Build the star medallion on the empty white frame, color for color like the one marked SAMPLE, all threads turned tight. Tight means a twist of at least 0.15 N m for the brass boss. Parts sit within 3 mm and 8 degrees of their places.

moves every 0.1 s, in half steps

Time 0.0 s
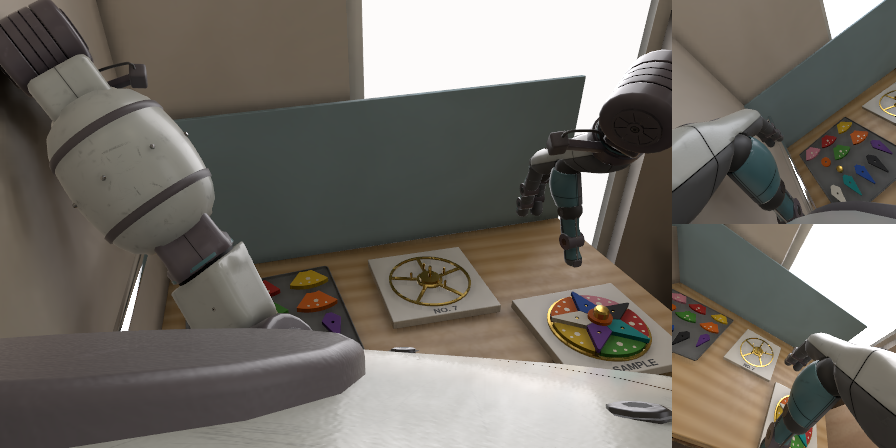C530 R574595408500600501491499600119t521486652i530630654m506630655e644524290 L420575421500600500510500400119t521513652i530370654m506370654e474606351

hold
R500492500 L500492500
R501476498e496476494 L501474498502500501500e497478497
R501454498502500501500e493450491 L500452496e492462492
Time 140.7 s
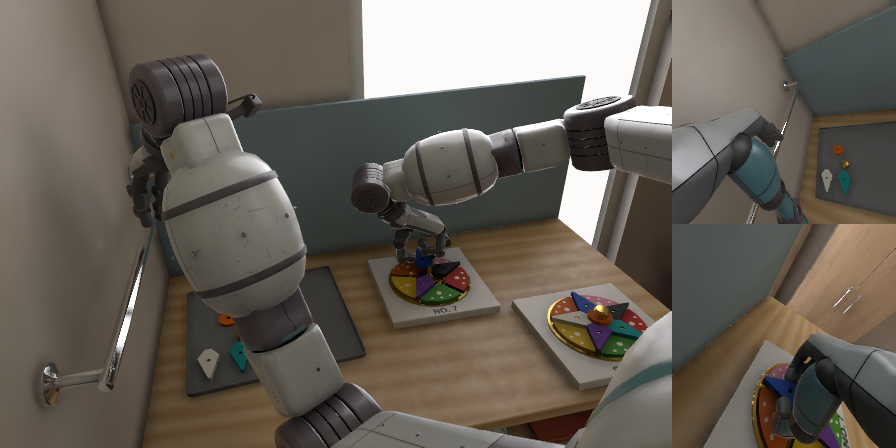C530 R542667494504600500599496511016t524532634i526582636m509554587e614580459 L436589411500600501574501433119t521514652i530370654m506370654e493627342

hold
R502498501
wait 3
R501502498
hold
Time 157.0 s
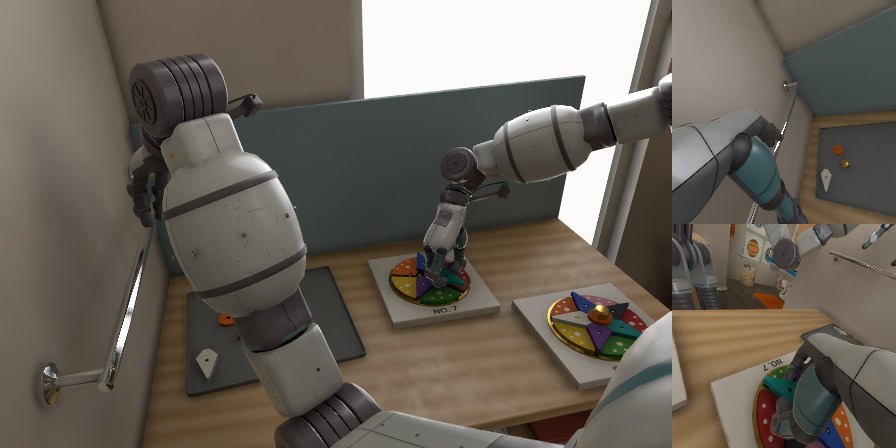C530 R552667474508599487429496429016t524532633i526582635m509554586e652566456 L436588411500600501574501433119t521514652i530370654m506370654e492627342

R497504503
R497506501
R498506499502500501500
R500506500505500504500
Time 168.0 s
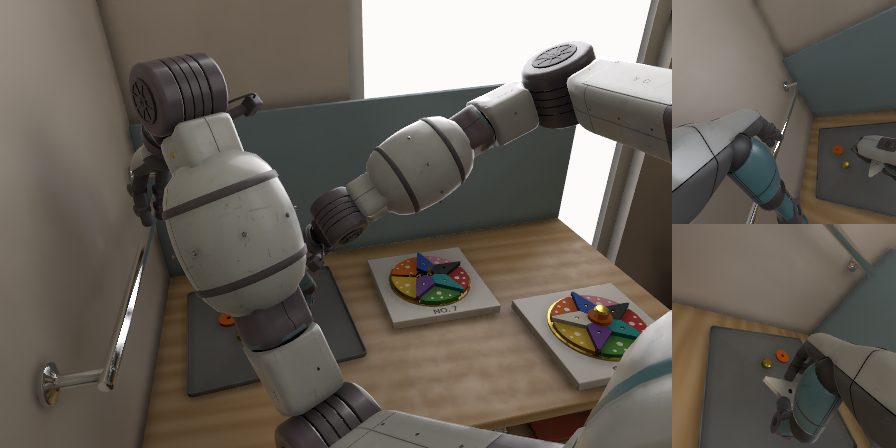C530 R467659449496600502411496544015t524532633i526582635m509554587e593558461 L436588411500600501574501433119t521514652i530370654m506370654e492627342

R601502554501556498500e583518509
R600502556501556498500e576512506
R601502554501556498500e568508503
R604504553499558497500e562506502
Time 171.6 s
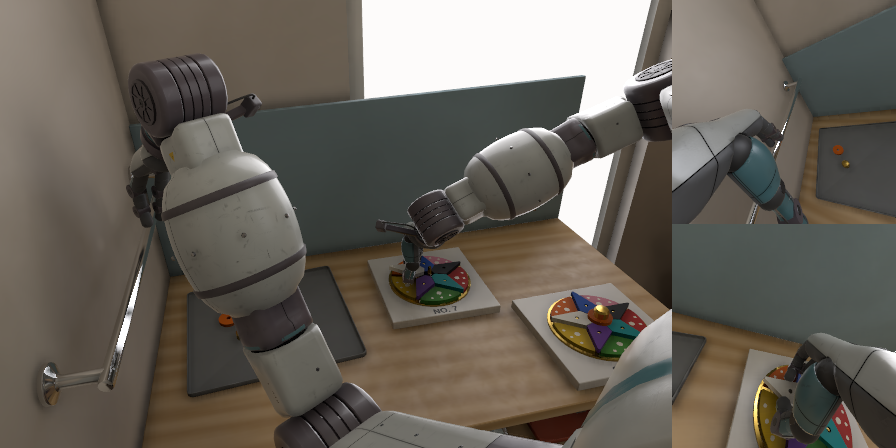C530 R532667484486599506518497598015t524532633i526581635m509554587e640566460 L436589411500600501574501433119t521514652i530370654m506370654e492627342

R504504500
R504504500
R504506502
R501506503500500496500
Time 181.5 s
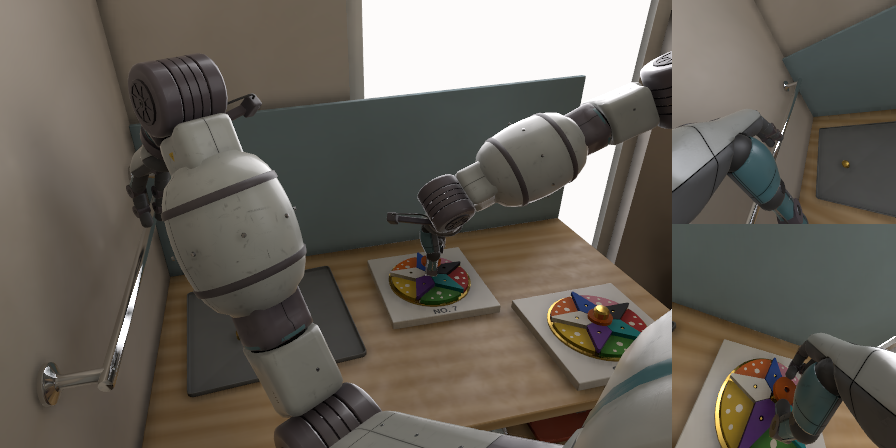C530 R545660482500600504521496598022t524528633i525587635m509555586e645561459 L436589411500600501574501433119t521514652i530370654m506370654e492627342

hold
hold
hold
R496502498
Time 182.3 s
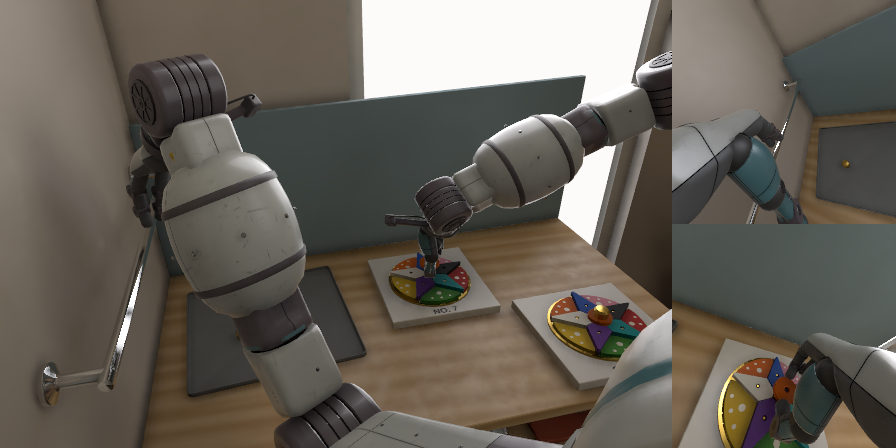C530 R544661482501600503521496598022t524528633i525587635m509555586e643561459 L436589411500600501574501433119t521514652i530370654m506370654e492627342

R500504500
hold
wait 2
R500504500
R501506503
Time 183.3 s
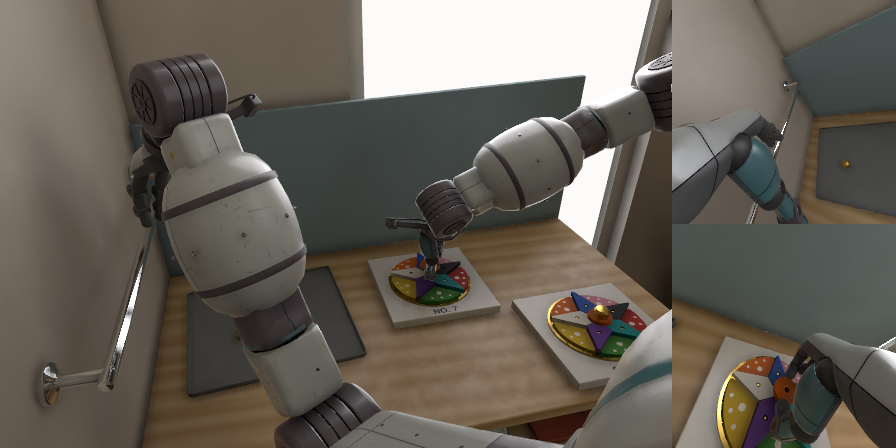C530 R545663482501600503521497598022t524528633i525587635m509555586e643562459 L436589411500600501574501433119t521514652i530370654m506370654e492627342

R501504503
hold
R502508501
R500510500
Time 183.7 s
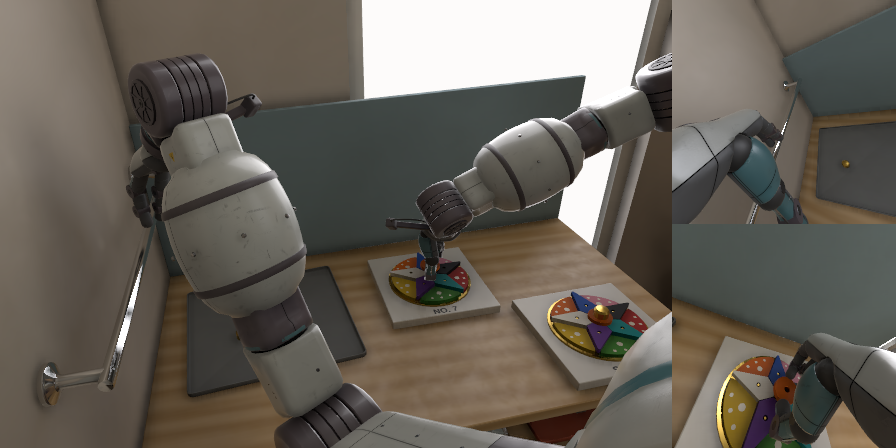C530 R545664482501600503521496598022t524528633i525587635m509555586e643562459 L436588411500600501574501433119t521514652i530370654m506370654e492627342

R500516500
R499516502
R500518500
R500516500
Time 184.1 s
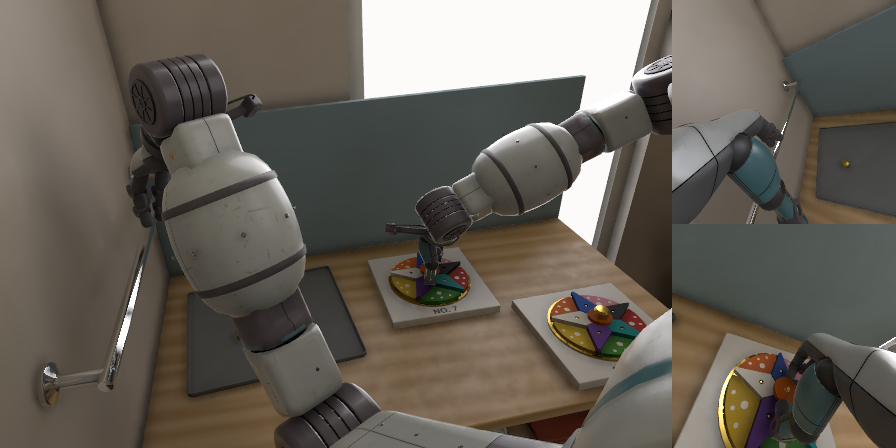C530 R545666483501600503521496598022t524528633i525587635m509555586e642564459 L436589411500600501574501433119t521514652i530370654m506370654e492627342

R500512500
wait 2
Ri500498500
Ri500499500
Rt500499500i500501500
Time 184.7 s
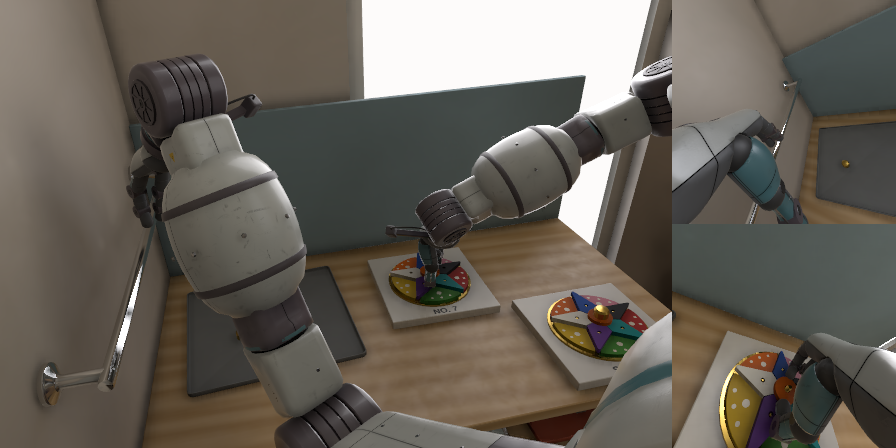C530 R545668482501600503521496598022t524529633i525587635m509555586e642564459 L436589411500600501574501433119t521514652i530370654m506370654e492627342

hold
Rt500498500i500501500
Ri500501500
Rt500496500i499504500
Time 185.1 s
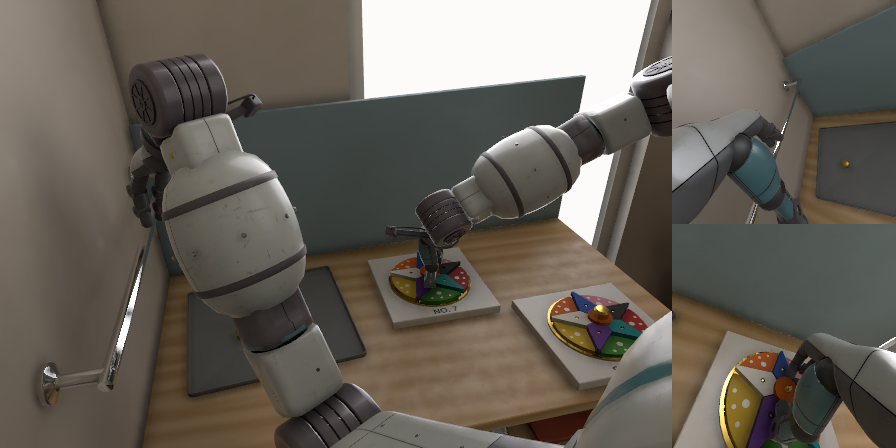C530 R545668483501600504521496598024t524527632i525588635m509555586e642564459 L436589411500600501574501433119t521514652i530370654m506370654e492627342

Rt500495501i499505500
Rt500495502
Ri499503501
Rt500497502i500501501
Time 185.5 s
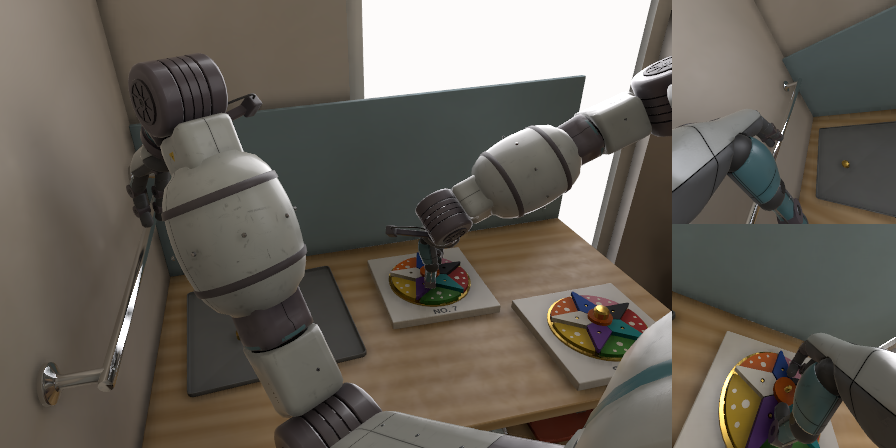C530 R545668483501600503521497598030t524523633i524593635m509555586e642564459 L436588411500600501574501433119t521514652i530370654m506370654e492627342

Ri500499500
R500500500
R500482500e502488501
R500462500e509480499
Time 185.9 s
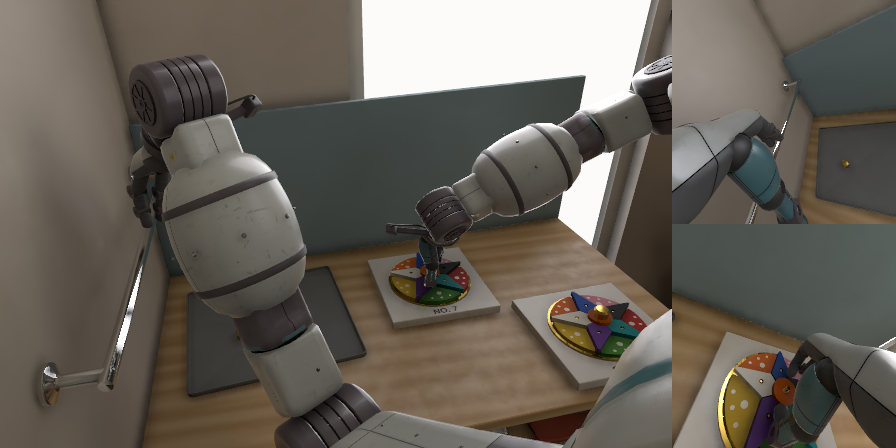C530 R545666483501600503521497598031t524522634i525592635m509555586e643563459 L436589411500600500574500433119t521514652i530370654m506370654e492628342

R498446499t500501499m500500502e516476498
R501446498t500502499m500500504e514480497
R501468498t500502499m500500505
R500488500m500500504
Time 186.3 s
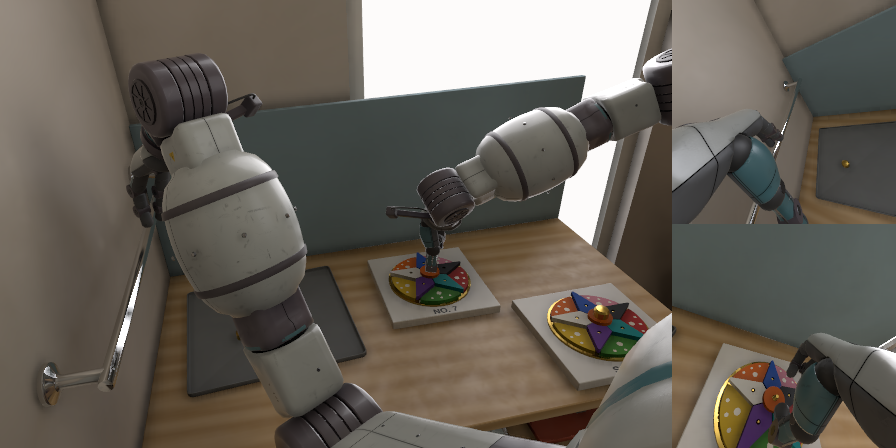C530 R545657482501600504521496598029t524523633i525592635m509555590e645559459 L436588411500600501574501433119t521514652i530370654m506370654e493627342

R499500502m500500503
hold
hold
hold
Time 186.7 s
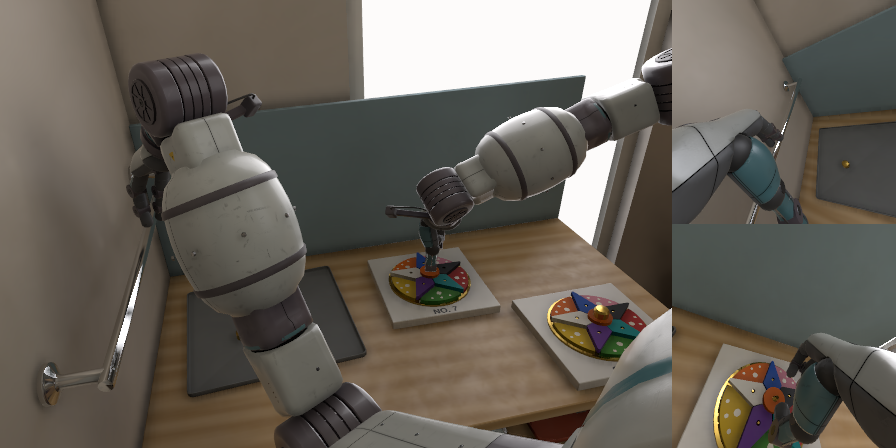C530 R545657483501600503521496598029t524524633i525592635m509555592e645559459 L436588411500600501574501433119t521514652i530370654m506370654e492627342

Rt500500501i500502502m500500501
Rt501495509i500510512m499501514
Rt500482518i502523519m498512538
Rt502470517i506531515m499547556
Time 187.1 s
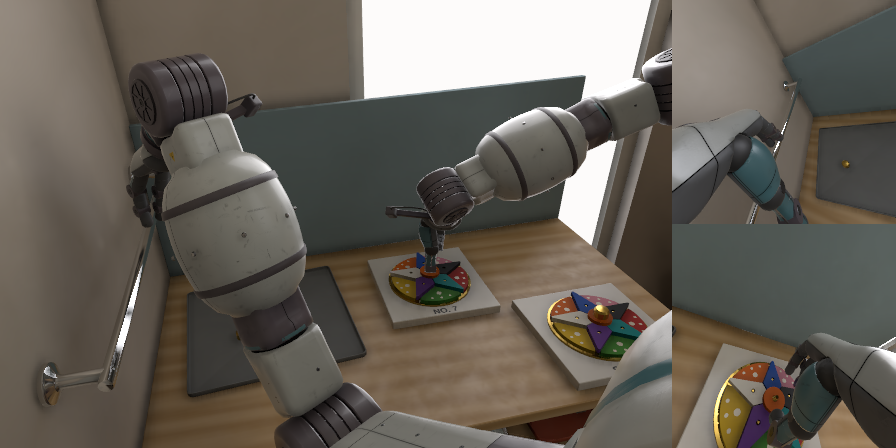C530 R545657483501600503521496598053t524512648i525611652m507560621e645559459 L436588411500600501574501433119t521514652i530370654m506370654e492627342

Rt499470509i508524506m501571545
Rt498482501i507511500m502552522
Rt497493499i504503499m502530502
Rt498497499m501513499
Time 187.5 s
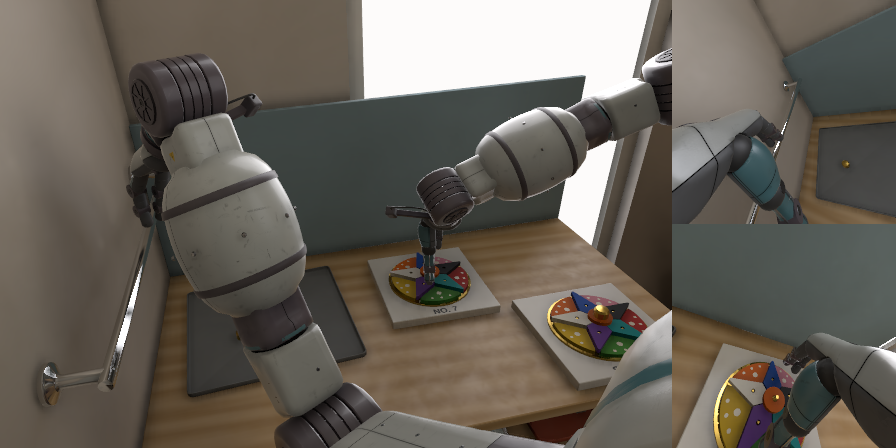C530 R545657483501600503521496598117t523488652i533627655m509624655e645559459 L436588411500600501574501433119t521514652i530370654m506370654e492627342

hold
R494494498500498500500t499507501i500499500m500495500
R481478494497490501500t499511502i500496500m500488500
R460468487497478501500t499513501i501494499m500489500
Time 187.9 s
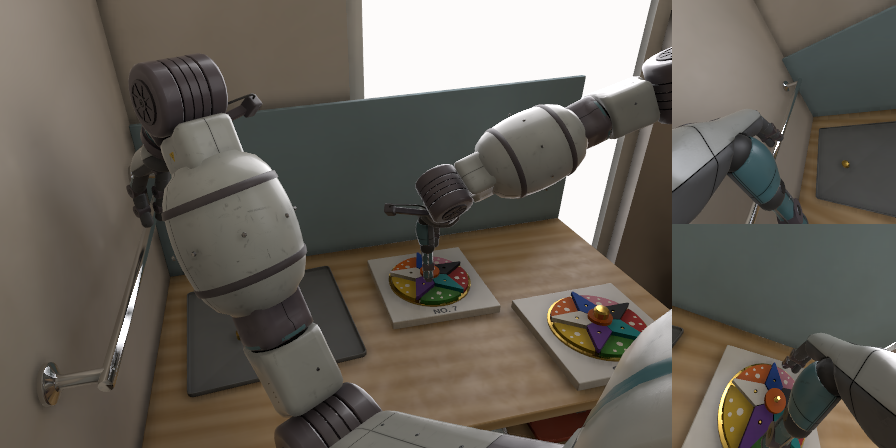C530 R543655482501600503518497598108t522493653i533621656m509622655e645559459 L436589411500600501574501433119t521514652i530370654m506370654e492627342

R431476477497462501500t500512500i501496498m500491500
R409494468500450500500t500510500i501497498m500491500e459492511
R396504464500444500500t500509500i500496499m500489500
R391504465500440500500t500510500i500493500m500489500
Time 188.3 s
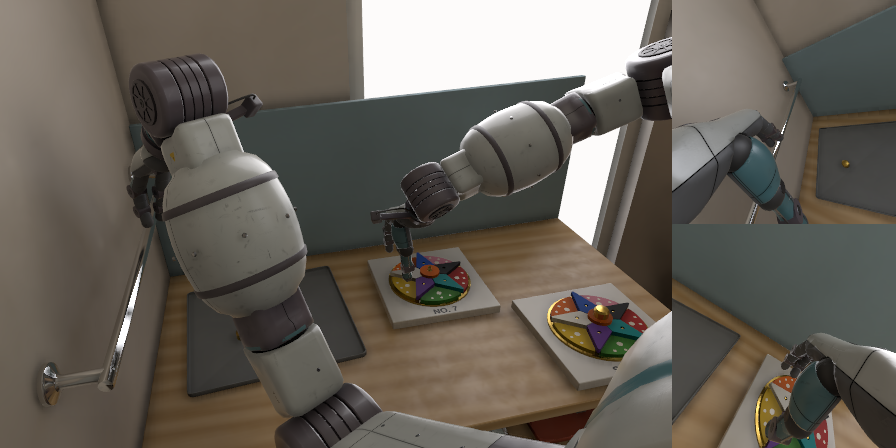C530 R527653476500600503487498599085t521507654i534615655m509610655e638557461 L436589411500600500574501433119t521514652i530370654m506370654e492627342

R392506463499440502500t500510500i500490500m500489500
R394504464499440502500t500509500i500489500m500489500e447498508
R394506464498440504500t500509500i500489500m500489500e445494507
R391504465498440504500t500508500i500489500m500489500e439492507
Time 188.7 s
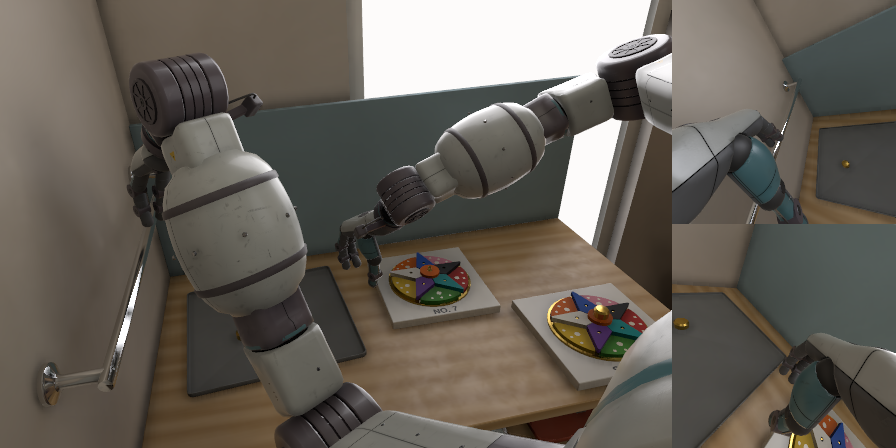C530 R502654468499600502443498582057t521520654i534600655m509594655e626557463 L436588411500600501574501433119t521514652i530370654m506370654e492627342

R391506465499440502500t500508500i500489500m500495500e435494505
R391504465499440502500t500502500i500494500m500496500e428494502
R391504465499440502500t500502500i500495500e422490500
R393504466499440502500i500498500e415486496
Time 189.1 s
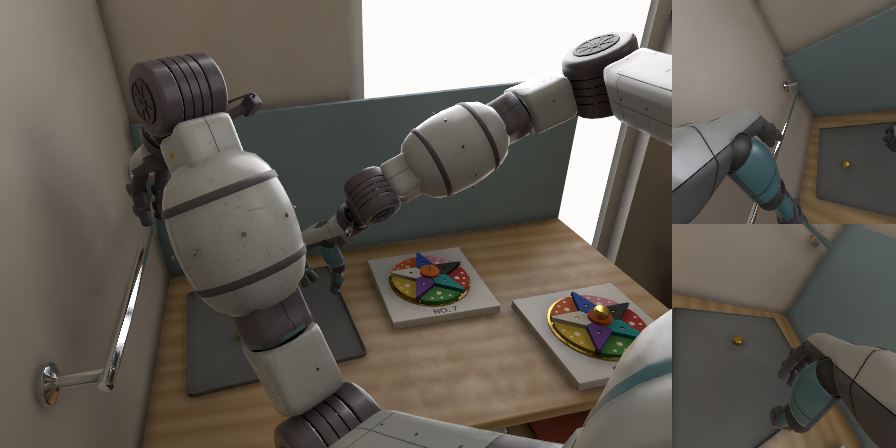C530 R480655460499600502414498551045t521525654i534591655m509589655e611555463 L436588411500600501574501433119t521514652i530370654m506370654e492627342

R394508464499440502500t501510498i499494499m500495498e405482493
R395504466498444504500t500502500i500498500m500500499e401476488
R402504469497448501500m500501500e400476484
R411506473497452501500e406484480
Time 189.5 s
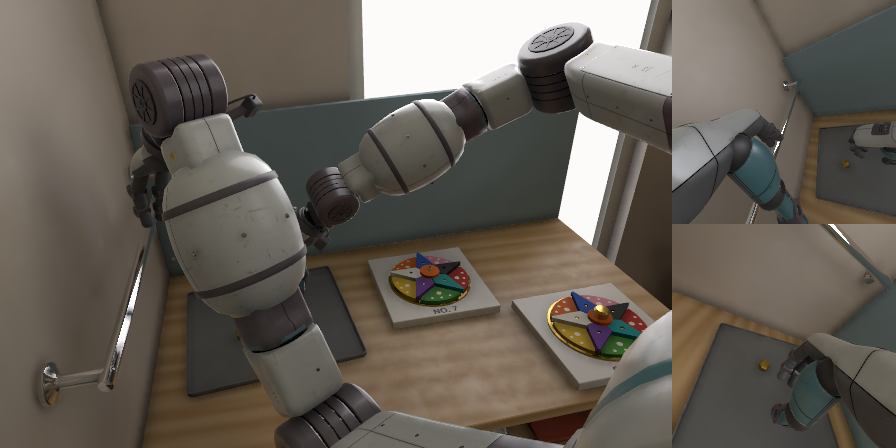C530 R460656453499600500401499514040t521528653i534589655m509588654e591551461 L436589411500600500574500433119t521514652i530370654m506370654e492627342

R419506476499456502500t500499500e417502480
R421506477501458503500e434536481
R428514476499460502500e451578482
R443528480499468502500e462586482
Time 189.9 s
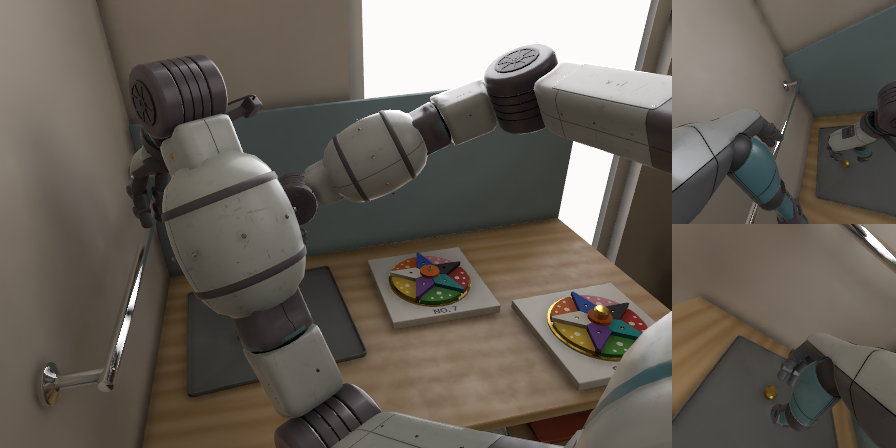C530 R444658448498600499401498486041t521527653i534589655m509588654e576558456 L436589411500600501574501433119t521514652i530370654m506370654e492628342

R461536490499478502500
R481532494
R492512499501496503500
R498498499
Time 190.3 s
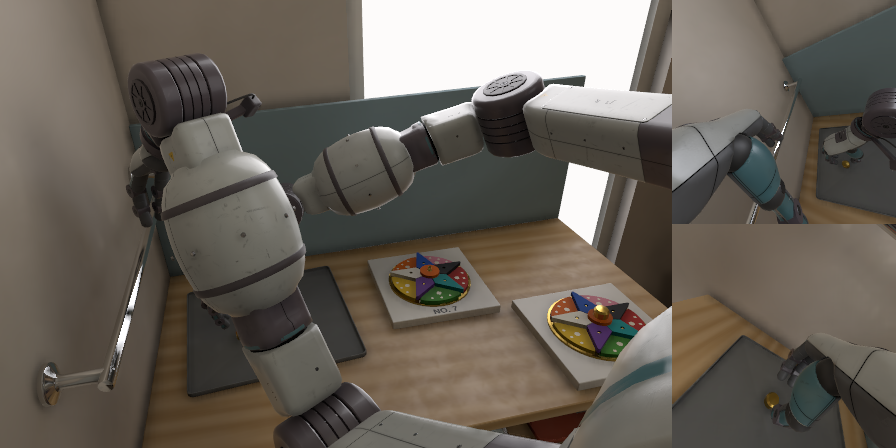C530 R440662447497600500402497478041t521527653i534589655m509588654e572567454 L436588411500600501574501433119t521514652i530370654m506370654e492627342

hold
hold
hold
R501518498
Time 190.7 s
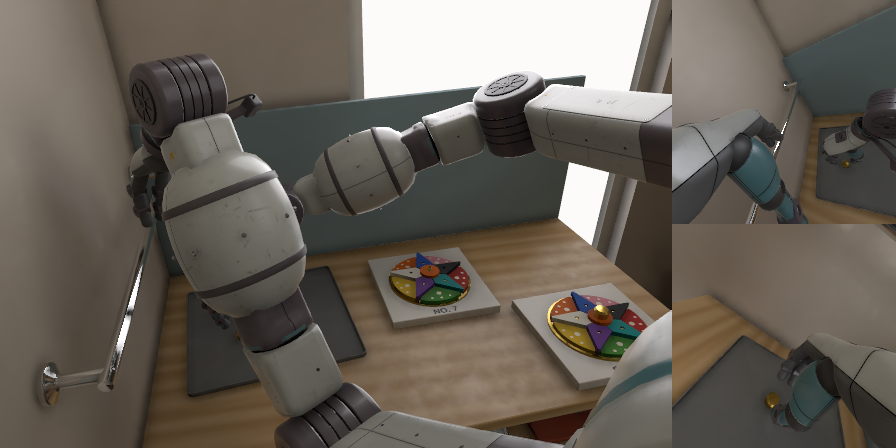C530 R440663447497600500402497478041t521527653i534589655m509588654e572567454 L436588411500600501574501433119t521514652i530370654m506370654e492627342

R502536496
R504542495
R500530500
R499524502
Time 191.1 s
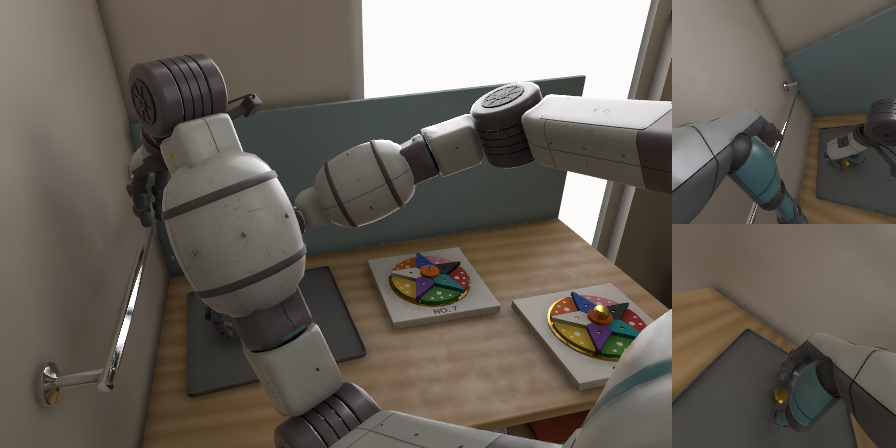C530 R440670447497600500402497478041t521527653i534589655m509588654e571572453 L436588411500600501574501433119t521514652i530370654m506370654e492627342

R500522500e492508494
hold
R500502500500500500500
hold
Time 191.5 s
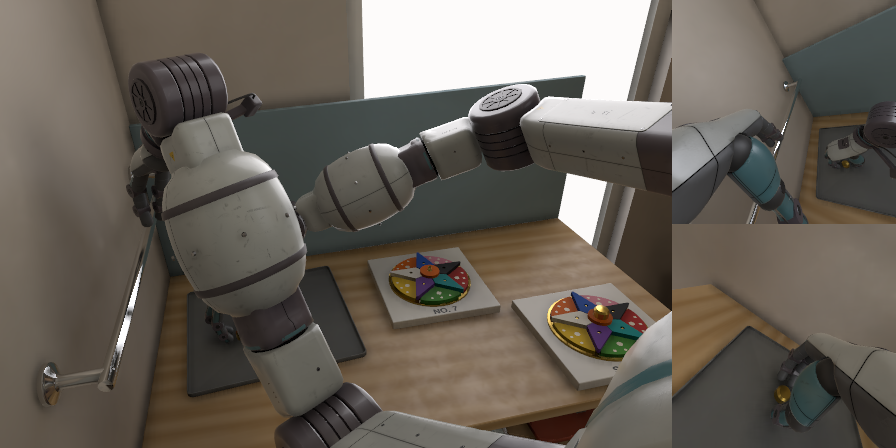C530 R440672447497600500402497478041t521527653i534589655m509588654e570573452 L436588411500600501574501433119t521514652i530370654m506370654e493627342

hold
Rt500502500i500498500m500499500
Rt500505500i500494500m500496500
hold
Rt500505500i500494500m500496500
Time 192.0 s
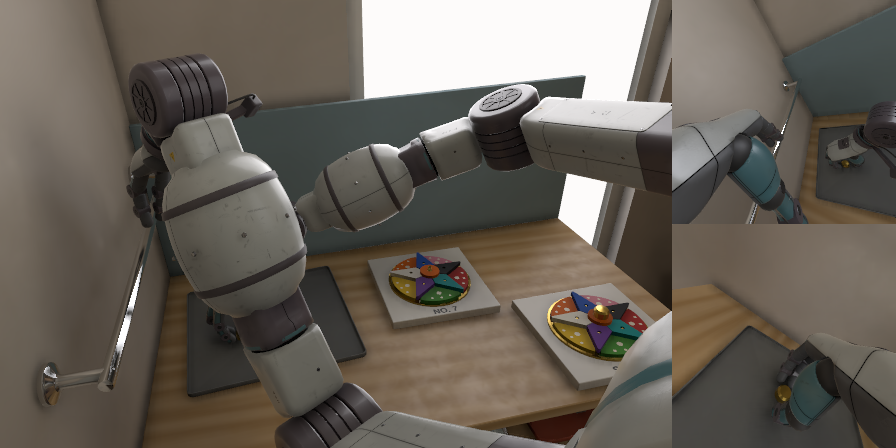C530 R441672447498600499402498478035t521530653i534585655m509586654e570573452 L436589411500600501574501433119t521514652i530370654m506370654e493627342

Rt500504500i500494500m500496500
Rt500504500i500494500m500496500
Rt500504500i500494500m500496500
Rt500505500i500494500m500496500
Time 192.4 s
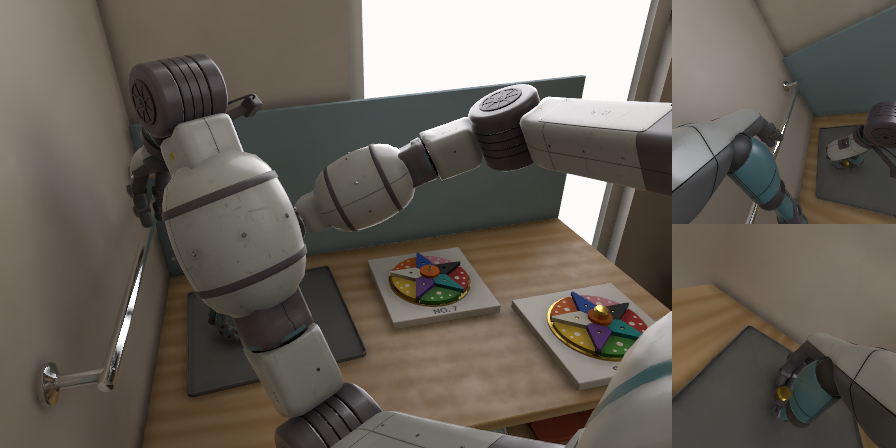C530 R441672447498600500402498478024t522535653i534577655m509580654e570573452 L436589411500600501574501433119t521514652i530370654m506370654e493627342

Rt500505500i500494500m500496500
Rt500500499i500499499m500499500
Rt500504499i499498499
Rt501507498i499497499m500498499
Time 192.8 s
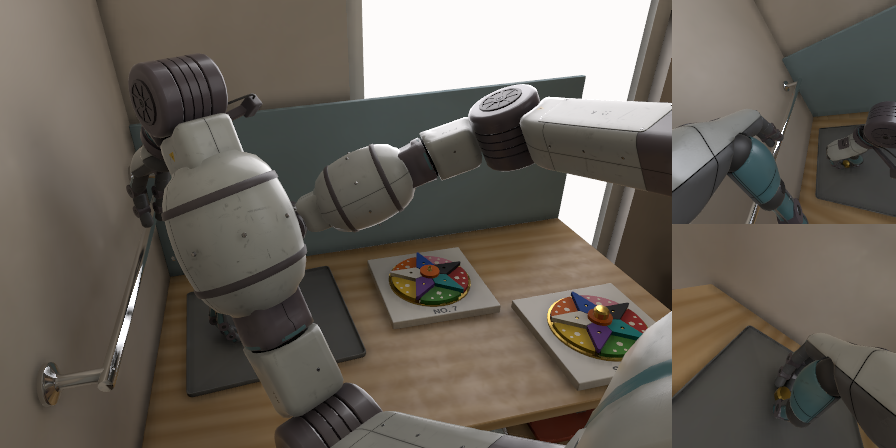C530 R441672446498600499402498478021t521535653i534575655m509579655e570573452 L436589411500600501574501433119t521514652i530370654m506370654e493627342

hold
R500492500
R500480500t500506499i499496499
R499456502
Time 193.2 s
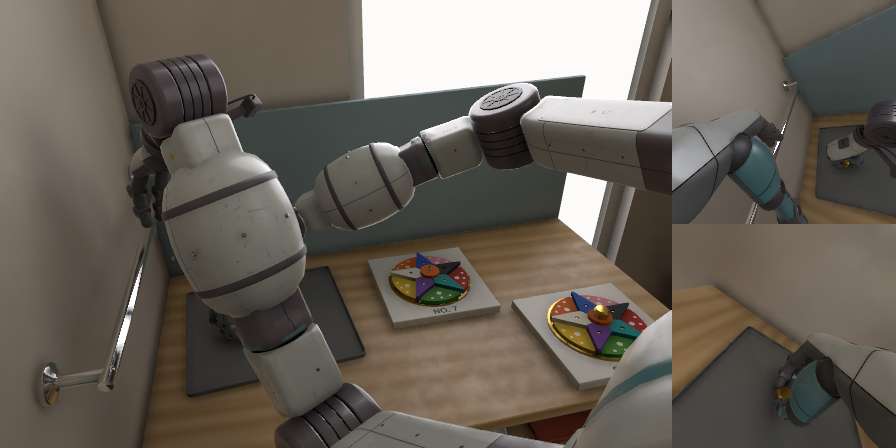C530 R441671446498600500402498478020t522537653i534575655m509579654e571572453 L436589411500600501574501433119t521514652i530370654m506370654e492627342

R503436503500498500500
R525418508500492500500e535458519
R554420516500482500500e561466526
R589446531498472499500e586492528
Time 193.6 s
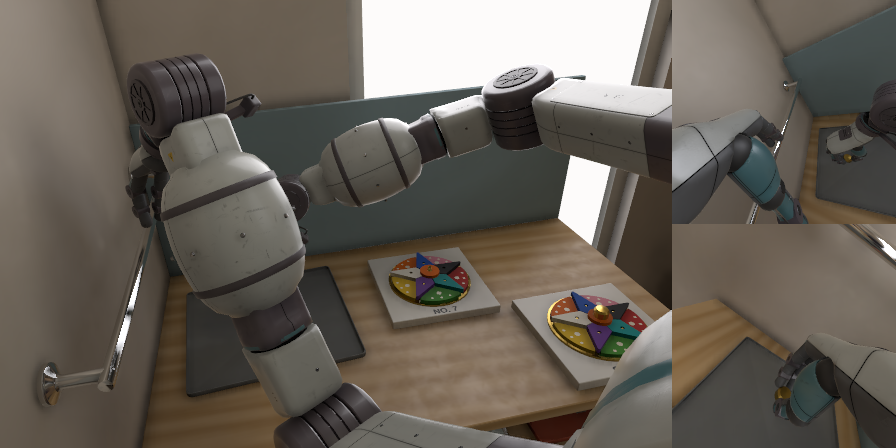C530 R445656448497600500404497473020t521536653i533574655m509579654e578564456 L436588411500600501574501433119t521514652i530370654m506370654e492627342

R614482539498462499500e598520524
R627502543498458499500e601530519
R627502543498458499500e596526515
R625500542499458497500e587518509
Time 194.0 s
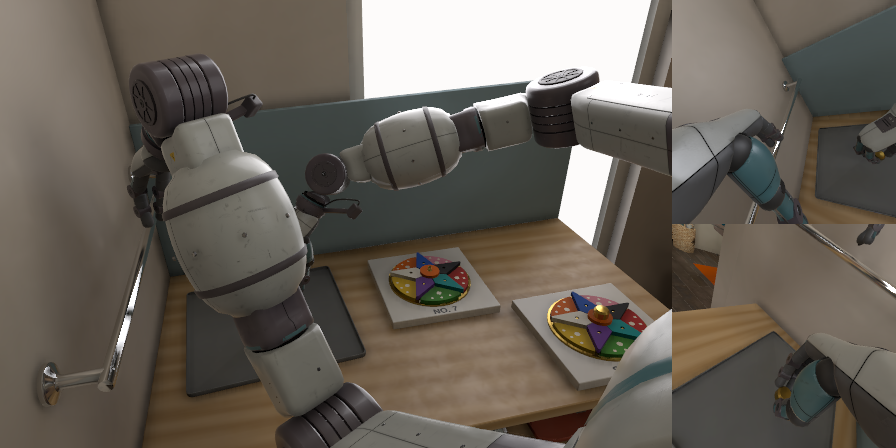C530 R466654455497600500413497451020t521536653i533574655m509579654e598568461 L436589411500600501574500433119t521514652i530370654m506370654e493627342

R626502540499458497500e578514507
R626502540497458497500e572508504
R625500544496458498500e566502502
R627504543497458497500e563500501
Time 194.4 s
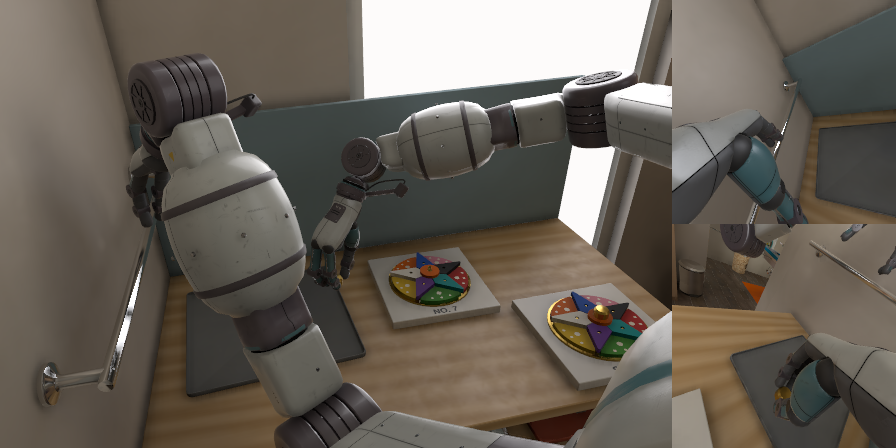C530 R491653464498600499431498428020t521536653i533574655m509579654e614570462 L436588411500600501574501433119t521514652i530370654m506370654e492627342

R625502542499458497500e559496499
R625502542499458497500e555496497
R625500542499458497500e552494496
R627500543499458497500e547492496
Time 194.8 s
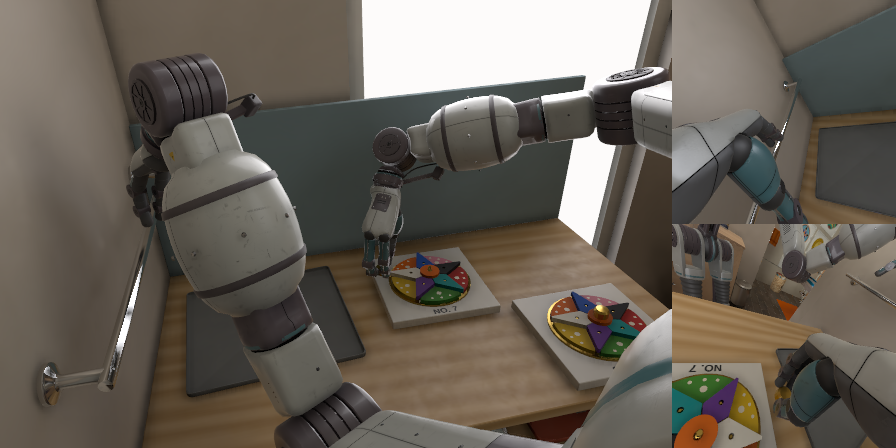C530 R520654474498600498458498409020t521536653i533574655m509579654e627569461 L436588411500600501574501433119t521514652i530370654m506370654e492627342

R624502541499458497500e545490495
R606504536499464497500e536492496
R583504529499472497500
R549500517499484497500
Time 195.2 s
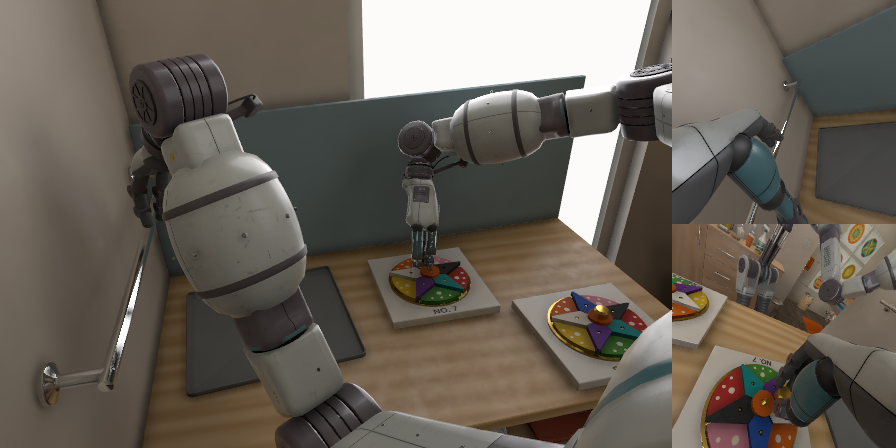C530 R541654481498600498481498402020t521536653i533574655m509579654e636567460 L436589411500600501574501433119t521514652i530370654m506370654e492627342

hold
hold
R500502500501498498500
hold
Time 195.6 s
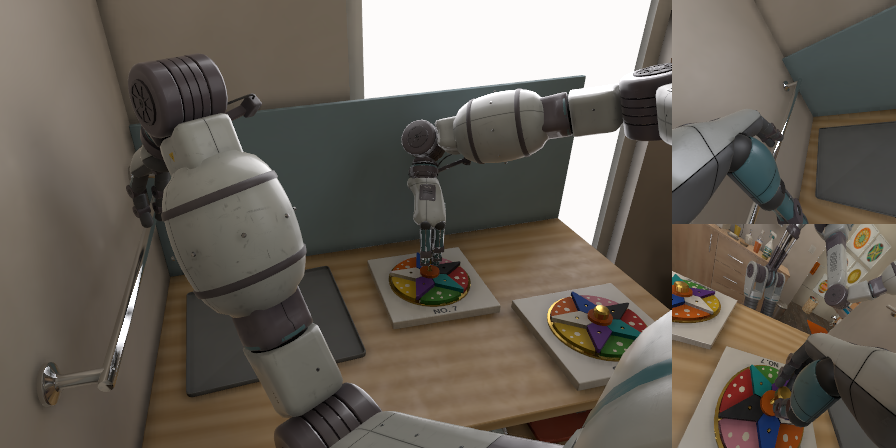C530 R544654482499600498484497401020t521536653i533574655m509579654e636567460 L436589411500600501574501433119t521514652i530370654m506370654e492627342

hold
R505506504
R508510508
R507512505
